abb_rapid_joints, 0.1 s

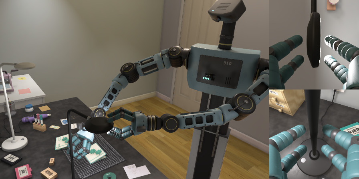R joints 48 60 -81 59 -49 2 -135, 622 -492 220, 81 1 -59, 1 -100 0, 24, tips 19 -20 131, 19 20 131, -19 20 131, -19 -20 131. L joints 61 -17 -68 38 -152 -6 -158, 640 -266 469, 60 -80 0, -1 0 -100, 32, tips 19 23 131, 19 -25 131, -19 -25 131, -19 25 131. Torso joints 885. Camera 1195 144 878, -81 -46 -36, -51 86 4
T_ROB_R: MoveAbsJ [47.6,59.6,-80.9,59.0,-49.5,1.9,-135.4], vmax, fine, tool0;
T_ROB_R: g_MoveTo 23.9;
T_ROB_R: Set_thumb [18.6,-20.0,130.8];
T_ROB_R: Set_index [18.6,20.1,131.1];
T_ROB_R: Set_middle [-18.6,20.1,131.1];
T_ROB_R: Set_ring [-18.6,-20.1,131.1];
T_ROB_L: MoveAbsJ [60.7,-16.7,-68.2,37.8,-152.1,-5.8,-158.2], vmax, fine, tool0;
T_ROB_L: g_MoveTo 32.0;
T_ROB_L: Set_thumb [18.6,23.2,131.3];
T_ROB_L: Set_index [18.6,-24.9,131.1];
T_ROB_L: Set_middle [-18.6,-25.0,131.1];
T_ROB_L: Set_ring [-18.6,24.9,131.1];
Set_torso [885.0];

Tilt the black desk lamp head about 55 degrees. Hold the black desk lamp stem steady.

T_ROB_R: MoveAbsJ [47.4,59.3,-80.5,58.5,-49.6,1.9,-135.5], vmax, fine, tool0;
T_ROB_R: g_MoveTo 15.9;
T_ROB_R: Set_thumb [18.6,-16.0,130.8];
T_ROB_R: Set_index [18.6,15.1,131.1];
T_ROB_R: Set_middle [-18.6,15.1,131.1];
T_ROB_R: Set_ring [-18.6,-15.1,131.1];
T_ROB_L: MoveAbsJ [61.0,-16.9,-68.4,37.3,-152.0,-5.8,-158.1], vmax, fine, tool0;
T_ROB_L: g_MoveTo 22.3;
T_ROB_L: Set_thumb [18.6,17.2,131.3];
T_ROB_L: Set_index [18.6,-19.9,131.1];
T_ROB_L: Set_middle [-18.6,-20.0,131.1];
T_ROB_L: Set_ring [-18.6,19.9,131.1];
